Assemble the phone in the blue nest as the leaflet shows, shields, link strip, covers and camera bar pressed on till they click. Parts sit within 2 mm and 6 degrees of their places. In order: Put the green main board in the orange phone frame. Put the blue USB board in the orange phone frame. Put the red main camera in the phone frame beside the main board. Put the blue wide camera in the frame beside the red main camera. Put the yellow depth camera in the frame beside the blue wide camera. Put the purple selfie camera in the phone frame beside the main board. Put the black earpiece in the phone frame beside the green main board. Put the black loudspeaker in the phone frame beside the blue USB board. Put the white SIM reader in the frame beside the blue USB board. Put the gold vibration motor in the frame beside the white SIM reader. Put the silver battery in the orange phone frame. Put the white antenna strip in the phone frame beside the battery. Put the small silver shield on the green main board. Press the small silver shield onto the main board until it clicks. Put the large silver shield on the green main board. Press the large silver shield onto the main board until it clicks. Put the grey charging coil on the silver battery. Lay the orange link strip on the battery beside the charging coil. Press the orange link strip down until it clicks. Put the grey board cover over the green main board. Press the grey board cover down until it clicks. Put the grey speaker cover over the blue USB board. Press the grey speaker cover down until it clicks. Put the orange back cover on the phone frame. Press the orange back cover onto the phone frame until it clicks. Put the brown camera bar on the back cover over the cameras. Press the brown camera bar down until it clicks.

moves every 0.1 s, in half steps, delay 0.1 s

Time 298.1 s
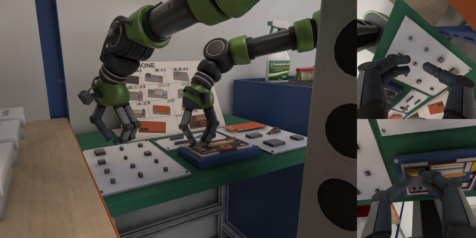C513 R515557422503600498589499546023t500480645i512520647m488520647e605473403 L463548391500600500416500554022t500520630i512481631m488481631e534464322

R501508498
R503506499
hold
hold
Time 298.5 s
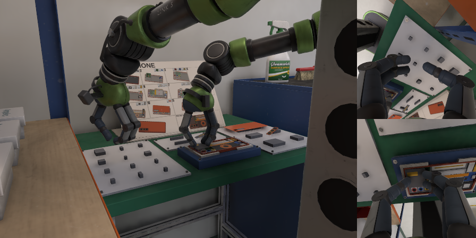C513 R515559422503600498589499545023t500480645i512520647m488520647e605473403 L463548391500600500416500554022t500520630i512481631m488481631e534464323

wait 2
Rt500503499i500497499m500497499
Rt500499500i500500499m500500499
Rt500496500i500503500m500503500
Rt500495500
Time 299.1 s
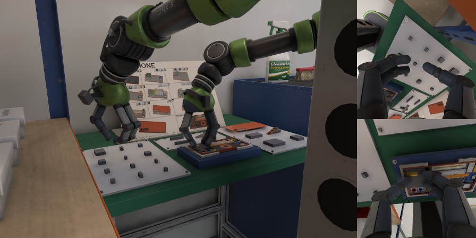C513 R515559422503600498589499545023t500480645i512520646m488520646e605473403 L463548391500600500416500554022t500520630i512481631m488481631e534464323

Ri500504500m500504500
Ri500502500m500502500
R500496500
R500490500
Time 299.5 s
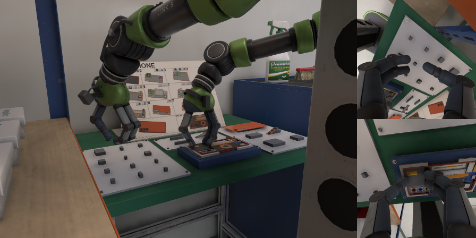C513 R515559422503600498589499545030t500476645i512523647m488523647e605473403 L463548391500600500416500554022t500520630i512481631m488481631e534464323

R500482500
R501476498
R501474498
R501476498t500501500
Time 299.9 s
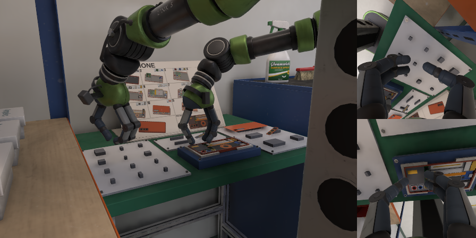C513 R515556422502600498589499545031t500475645i512523647m488523647e606473402 L463548391500600500416500554022t500520630i512481631m488481631e534464323

R503482499
R503488499
hold
R500496500
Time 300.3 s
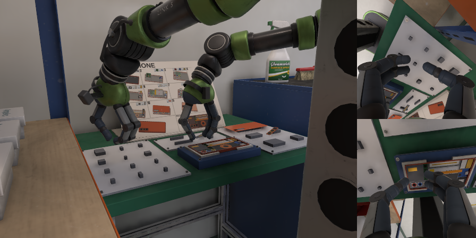C513 R515553422503600498589499545030t500476645i512523647m488523647e607473402 L463548391500600500416500554022t500520630i512481631m488481631e534464323

hold
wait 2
R507504503505500493500
R513508505509500486500
R516510504513498483500
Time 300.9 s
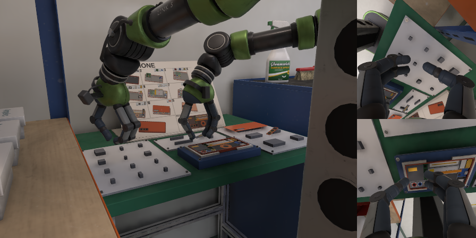C513 R515553422503600498589498545030t500476645i512523647m488523647e607473402 L463548391500600500416500554022t500520630i512481631m488481631e534464323

R514510503513498483500
R516510504512500485500
R517512506511500487500
R513514505508500490500
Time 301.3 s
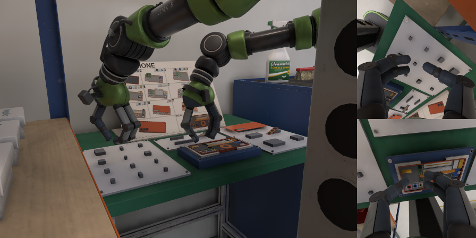C513 R517555423513599505588486545030t500476645i512523647m488523647e605473403 L463548391500600500416500554022t500520630i512481631m488481631e534464322

R507518503
R502516501
R503514499
R501508498
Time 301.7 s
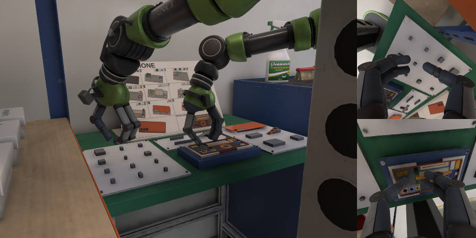C513 R519557424517598509587481545030t500476645i512523647m488523647e604473403 L463548391500600500416500554022t500520630i512481631m488481631e534464322

R503504499
Rt500499501
R504504501500498500500
Rt500498501
hold
